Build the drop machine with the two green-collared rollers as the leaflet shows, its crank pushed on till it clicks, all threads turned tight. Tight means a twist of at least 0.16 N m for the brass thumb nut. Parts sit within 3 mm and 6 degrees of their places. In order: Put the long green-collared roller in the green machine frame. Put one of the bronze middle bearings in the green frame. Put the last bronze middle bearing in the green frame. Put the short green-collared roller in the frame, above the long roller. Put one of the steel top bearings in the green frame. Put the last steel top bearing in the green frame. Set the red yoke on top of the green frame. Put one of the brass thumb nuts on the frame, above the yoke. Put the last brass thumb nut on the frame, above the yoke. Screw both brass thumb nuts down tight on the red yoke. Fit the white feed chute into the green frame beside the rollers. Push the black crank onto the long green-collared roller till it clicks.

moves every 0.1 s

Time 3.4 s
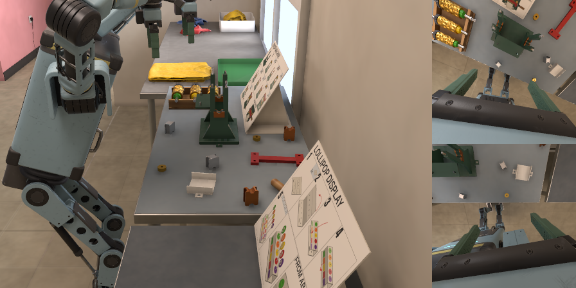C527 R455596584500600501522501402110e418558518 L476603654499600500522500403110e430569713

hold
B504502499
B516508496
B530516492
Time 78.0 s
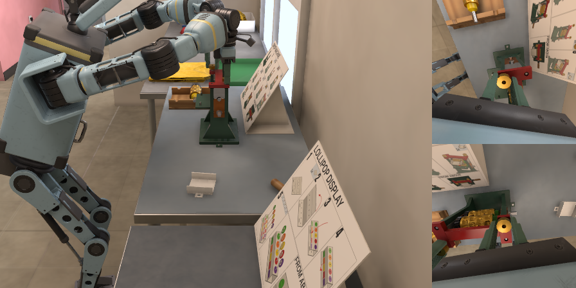C527 R510637636500600501506501400029e460600580 L497637674500600500587500451027e436593719

R500500500500516500500 L501501500500558500500
R500500500500526500500 L501501500500558499500
R500500500500546501490 L501501500500558500500
R500500500500556500500 L500501500501559500500
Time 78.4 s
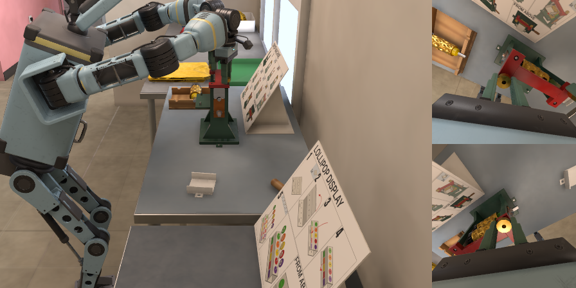C527 R510637636500600501455501410029e459599580 L497637674500600500517500401027e437596719

R500500500500558500500 L500501501501555499500
R500500500500559500500 L500501501500534500500
R500500500500559500500e499494501 L500501501500507500510
R500500500500558500500 L500501501500477500500
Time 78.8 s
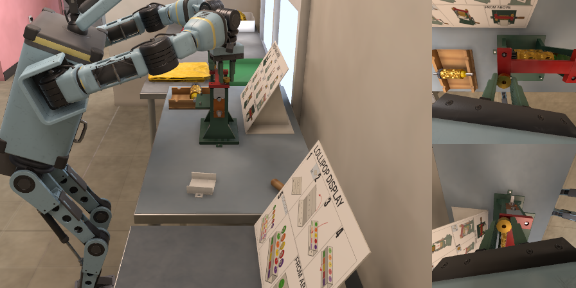C527 R510637636500600501402500478029e459597580 L497637674500600500483500401027e437597720

R500500500500558500500 L500501501500453500500e499495499
R500500500500559500500 L500501501500442500500
R500500500500559500500 L500501501500440500500
R500500500500558500500e497492500 L500501501500441500500
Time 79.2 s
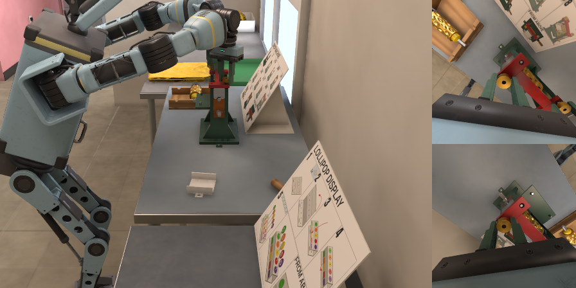C527 R510638636500600501422499562029e458596580 L497637674500600500563500422036e436595720

R500500500500558500500 L500501500500441500500
R500500501500559500500 L500499499499441500500e497492498
R500500501500559500500 L500500499499441500500
R500500500500558500500 L500499500500442499500
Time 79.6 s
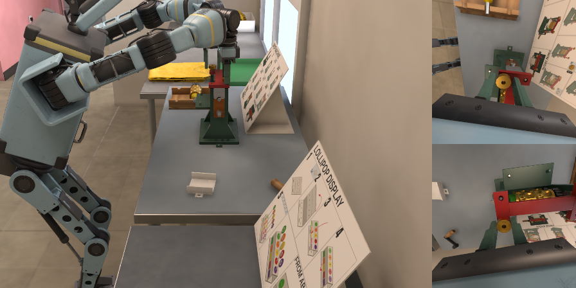C527 R510638636500600501499499600029e457593580 L497637674500600500600500500037e435592719

R500500500500558500500 L500500500500442500500
R500500500500558500500 L500500500500442500500
R500500501500558501500 L500500500500442500500
R500500501500559500500e497492503 L500500500499441499500e497491498
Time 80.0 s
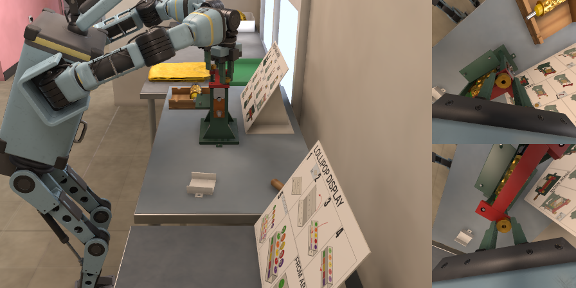C527 R510638636500600501577499564029e456591581 L497637674500600500563500577037e435590718

R500500500500559500500 L500500500499441499500
R500500500500558500500 L500500501500442500500
R500500500500554500500 L500500500500442500500
R500500501500534500500 L500500500500442500500
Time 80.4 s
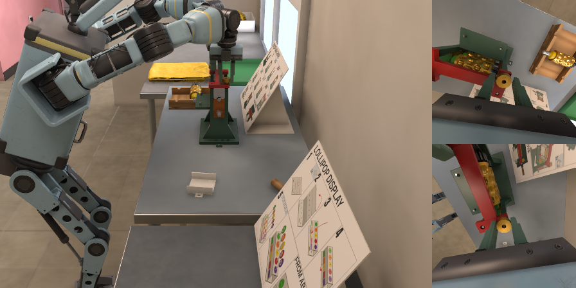C527 R510638636500600501599500488029e455588582 L497637674500600501479500598037e433587717

R500500501500508500510 L500500500499442500500
R500500500500477500508 L500500500499441500500e496491495
R500500500500453500500 L500500500500441500500
R500500500500443500500 L500500500500442500500
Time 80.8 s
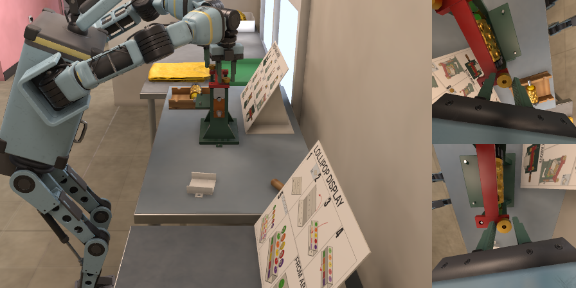C527 R510638636500600501595500531037e455589581 L497637674500600500411500545037e432584715

R501500499500442500500 L500500500500442500500
R501500499500442500500e502504499 L500500500500442500500
R500500500500442500500 L500500500499446500500
R499500500500441500500 L500499500500466500500
